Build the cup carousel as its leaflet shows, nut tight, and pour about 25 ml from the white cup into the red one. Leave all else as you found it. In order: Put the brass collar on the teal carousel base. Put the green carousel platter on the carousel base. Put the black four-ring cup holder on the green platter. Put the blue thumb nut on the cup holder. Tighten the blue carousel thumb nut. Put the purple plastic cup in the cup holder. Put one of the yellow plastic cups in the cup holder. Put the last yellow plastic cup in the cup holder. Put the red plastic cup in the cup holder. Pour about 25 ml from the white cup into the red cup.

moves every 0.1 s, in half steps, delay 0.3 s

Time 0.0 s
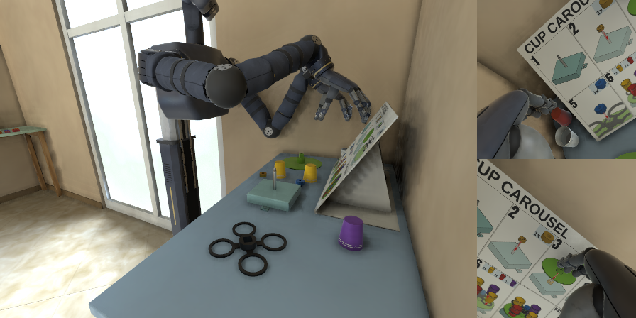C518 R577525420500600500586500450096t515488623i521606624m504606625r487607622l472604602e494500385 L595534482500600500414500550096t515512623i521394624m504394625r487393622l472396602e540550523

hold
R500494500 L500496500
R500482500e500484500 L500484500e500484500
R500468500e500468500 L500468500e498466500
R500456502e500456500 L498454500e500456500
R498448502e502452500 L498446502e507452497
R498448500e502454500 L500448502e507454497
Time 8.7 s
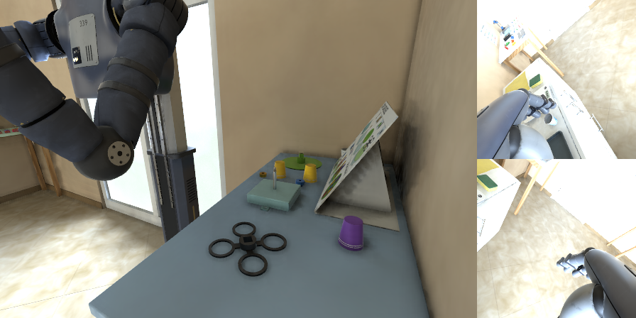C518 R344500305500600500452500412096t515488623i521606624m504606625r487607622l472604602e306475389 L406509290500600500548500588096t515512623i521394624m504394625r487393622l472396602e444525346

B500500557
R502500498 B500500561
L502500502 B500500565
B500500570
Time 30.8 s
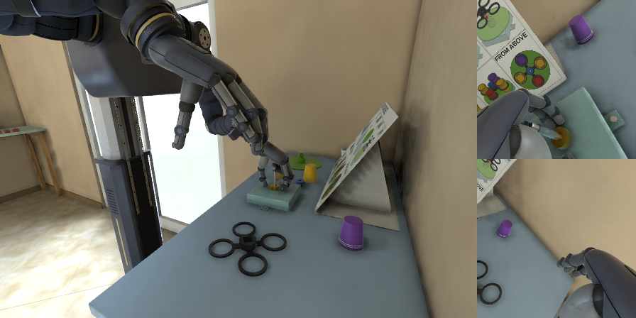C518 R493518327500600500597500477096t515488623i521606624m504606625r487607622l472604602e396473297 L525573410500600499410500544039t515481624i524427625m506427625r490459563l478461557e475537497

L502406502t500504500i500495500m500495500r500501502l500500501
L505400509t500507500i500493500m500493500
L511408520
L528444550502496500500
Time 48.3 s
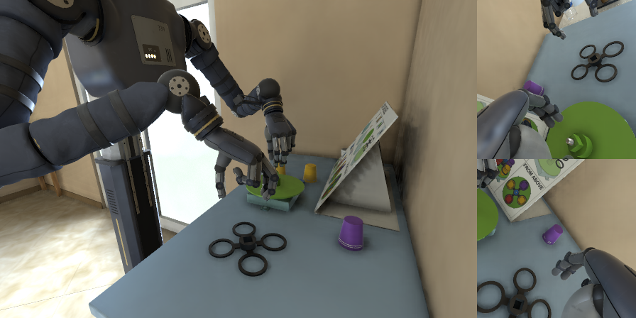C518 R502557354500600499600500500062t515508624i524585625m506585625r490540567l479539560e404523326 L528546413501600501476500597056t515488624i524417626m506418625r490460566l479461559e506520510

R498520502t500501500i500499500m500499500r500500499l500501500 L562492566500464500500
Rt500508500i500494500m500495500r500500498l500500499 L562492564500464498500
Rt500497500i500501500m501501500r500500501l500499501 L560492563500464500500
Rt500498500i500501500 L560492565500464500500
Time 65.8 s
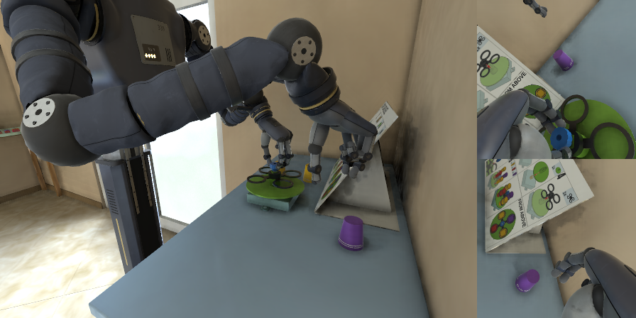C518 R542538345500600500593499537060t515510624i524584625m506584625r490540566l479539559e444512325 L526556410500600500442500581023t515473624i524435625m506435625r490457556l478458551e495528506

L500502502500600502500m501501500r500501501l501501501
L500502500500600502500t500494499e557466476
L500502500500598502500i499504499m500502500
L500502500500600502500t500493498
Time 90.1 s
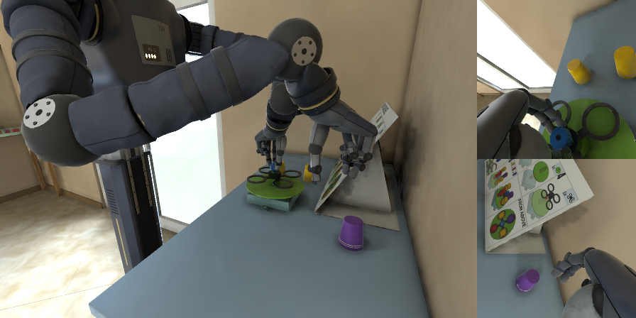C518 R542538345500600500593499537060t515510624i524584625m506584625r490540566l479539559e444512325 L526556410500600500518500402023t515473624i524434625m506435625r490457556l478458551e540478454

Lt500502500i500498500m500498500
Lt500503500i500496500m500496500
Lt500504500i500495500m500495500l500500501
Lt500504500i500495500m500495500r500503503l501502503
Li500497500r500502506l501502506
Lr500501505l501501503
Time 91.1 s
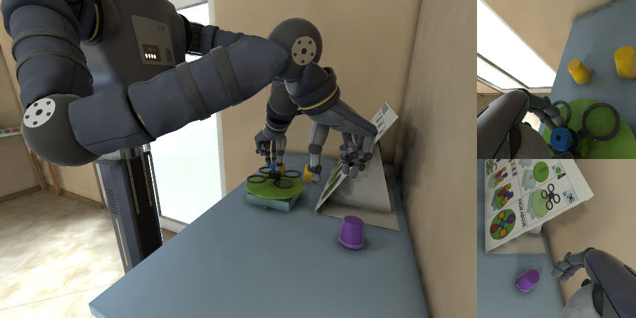C518 R542538345500600500593499537060t515510624i524584625m506584625r490540566l479539559e444512325 L526557410500600500518500402037t515479624i524427625m506428625r490459561l478460555e540478454

L500498500500404500500r500500502l500500502
L500500502500402502500r500500502e506516556
L502500502500402502500r500500502
L500500500500402500500
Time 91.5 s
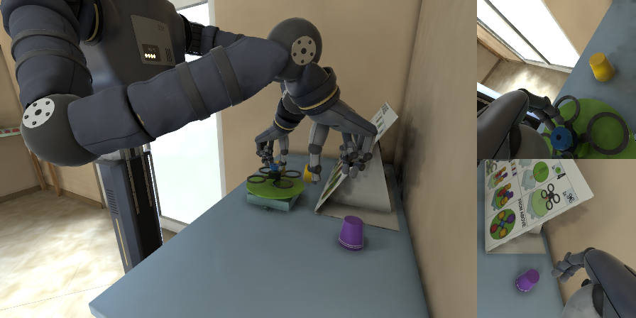C518 R542538344500600501593499537060t515510624i524584625m506584625r490540566l479539559e444512325 L526556410500600500564500423037t515479624i524427625m506428625r490459564l479461558e540480460

L498500500500402500500e504504582
L500500500498402500500
L500498500498402500500
L500500502498402500500e490496592
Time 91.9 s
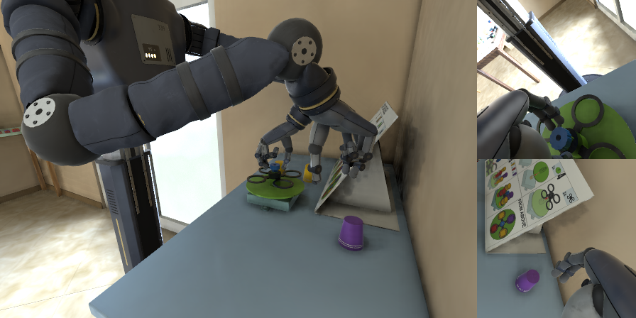C518 R542538345500600501593499537060t515510624i524584625m506584625r490540566l479539559e444512325 L526557410500600501599500488037t515479624i524427625m506428625r490459566l479461560e541483475

L500500502498402500500
L498500502498404500500
L498498500498414500500
L498498500498426500500e490482545
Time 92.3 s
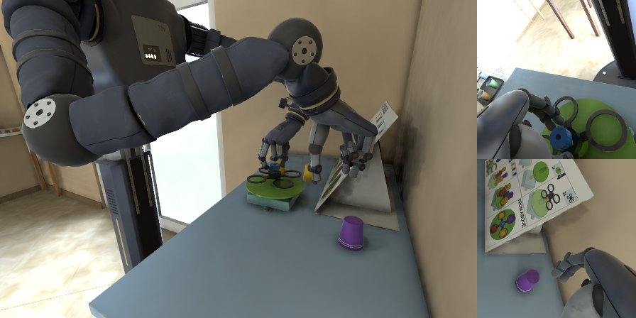C518 R542538345500600500593499537060t515510624i524584625m506584625r490540566l479539559e444512325 L526557410500600501575499566037t515479624i524427625m506428625r490459566l479461560e539482495

L498500500500430500500e489490537
L496500499500430500500e477524539
L496500499498430500500e462556540
L498500500500426500500e451580536
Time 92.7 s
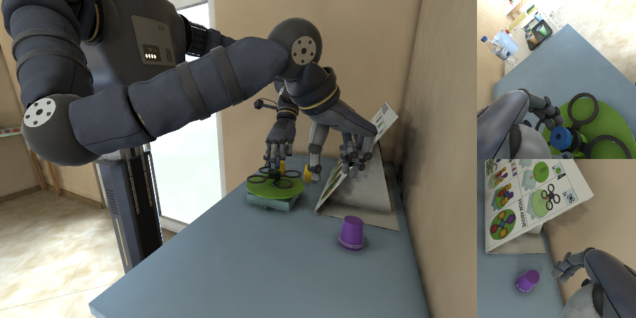C518 R542538345500600500593499537060t515510624i524584625m506584625r490540566l479539559e444512325 L526557410500600501533499594037t515479624i524427625m506428625r490459566l479461560e536479506

L500500502500418500500
L502500500500410498500
L502500498500404498500
L500500498500400498500
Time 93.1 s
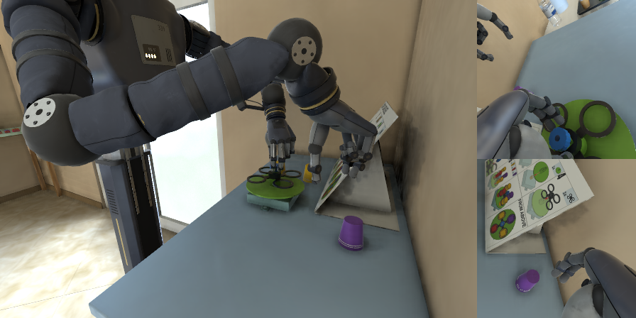C518 R542538345500600500593499537060t515510624i524584625m506584625r490540566l479539559e444512325 L525557410499600500478499597037t515479624i524427625m506428625r490459566l479461560e527494513

L500500498500400498500
L500500500502416498500
L498500500502454500500
L498502500502486500500
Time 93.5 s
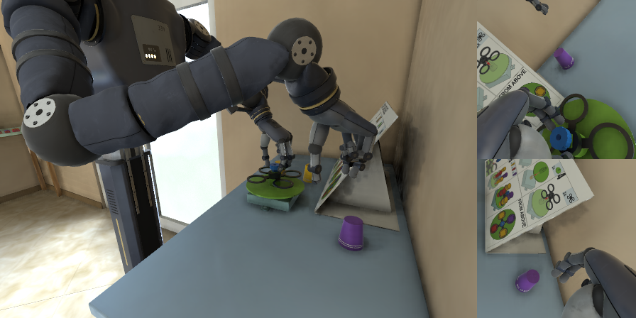C518 R542538345500600500593499537060t515510624i524584625m506584625r490540566l479539559e444512325 L526556410500600499414500551037t515479624i524427625m506428625r490459566l479461560e520510505

L500502502
Lt500495500i500505500m500504500
hold
Lt500495500i500505500m500504500
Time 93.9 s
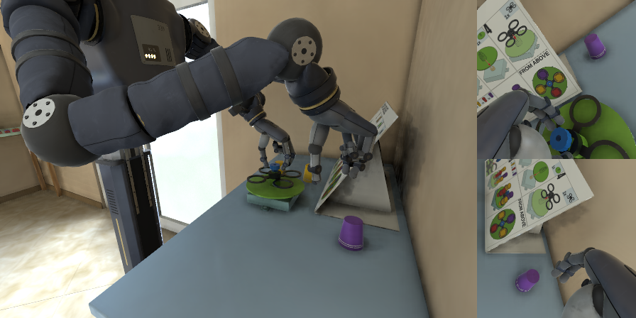C518 R542538344500600500593499537060t515510624i524584625m506584625r490540566l479539559e444512325 L526556410500600499408500539037t515479624i524427625m506428625r490459566l479461560e518515500

Lt500496500i500505500m500504500
Lt500496500m500504500
Li500502500m500501500
Lt501487496i499506498m500504498r500500498l500499498
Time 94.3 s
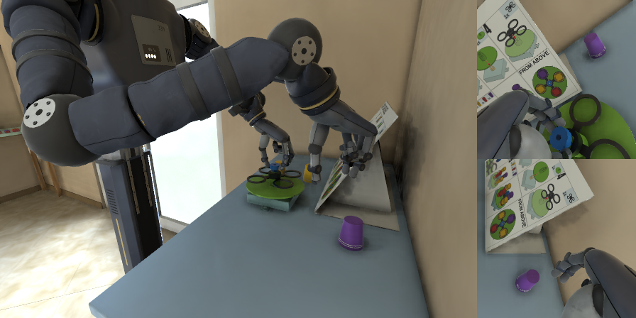C518 R542538344500600500593499537060t515510624i524584625m506584625r490540566l479539559e444512325 L526556410500600500408500539026t515474624i524433625m506432625r490459566l479461560e518515500

Lt502479493i498510496m500508496r500500497l501500497
L500500500500516500500t502481494i498509497m500508497l501500497
L502500500500558500500i498510497m500509497r500500497l501499497
L502500500500594500500r500500497l501499497e531426564
L500502500500606500500m500508498
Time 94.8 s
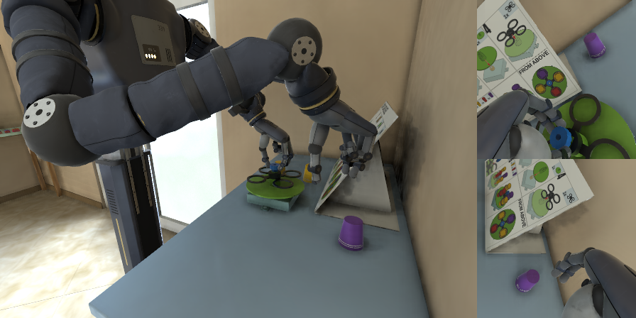C518 R542538344500600500593499537060t515510624i524584625m506584625r490540566l479539559e444512325 L526557410500600500409500541022t515471624i524435625m506434624r490459563l479461557e518514501

L500502500500604502500t501482495m500507498r500500497l500500498
L498500500500596502500
L498500500498590502500t500483495r500499497l500500498e544424493
L498502500498582502500t500484495i499509498l500499498e551416474
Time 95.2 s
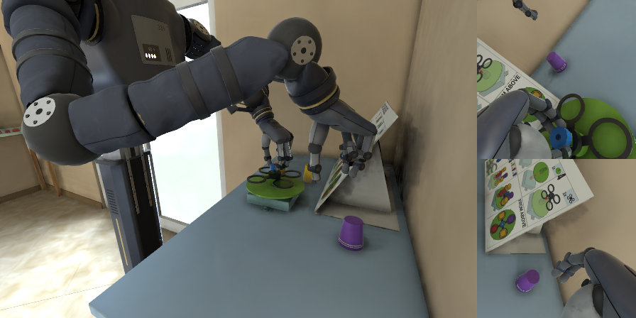C518 R542538345500600500593499537060t515510624i524584625m506584625r490540566l479539559e444512325 L526557410500600501455499589022t516471624i523435625m506435625r490459560l479460554e525498512

L500500500498572502500i500508498m500506498e543432463
L502500500500568500500t501485496i500507498r499499499
L500502500500574500500t501486496i499507498m500505498r499499499l500499499
L500500500500582502500
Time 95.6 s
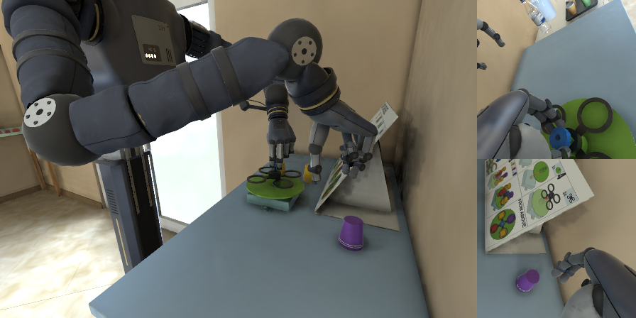C518 R542538345500600500593499537060t515510624i524584625m506584625r490540566l479539559e444512325 L526557410500600500524500597022t515472624i524435625m506435625r490459557l479459552e535482508

L498500500500588502500t500487496r500499499e515512438
L498502500500598500500
L498502500500606500500t500486496
L498500500502608500500t500485496i499508498m500506498e513502401
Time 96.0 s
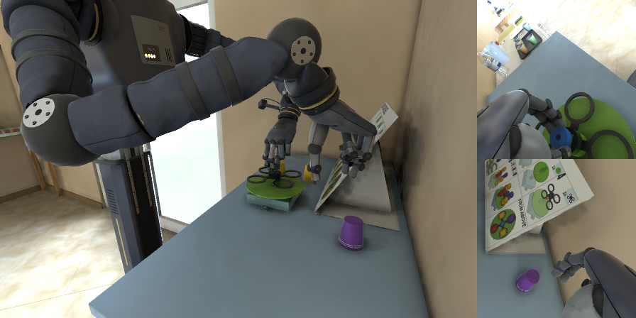C518 R542538345500600500593499537060t515510624i524584625m506584625r490540566l479539559e444512325 L526557410500600500575500566022t515472624i524435625m506435625r490458556l478458551e538482497

L498500500502608500500t501484496
L498500500502608500500i499509498
L498500502502608500500t498484495e498486406
L497502504502608498500t494485496e497474414
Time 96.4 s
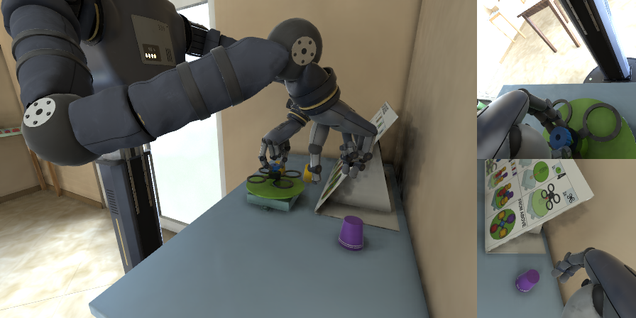C518 R542538345500600500593500537060t515510624i524584625m506584625r490540566l479539559e444512325 L526557410500600499600500502022t516472624i524435625m506435624r490457556l478458551e541483478

L498500502500596498500
L498500500500556500500t490487496i499506498m501504499
Lt489488496m501502499
Lt489489496
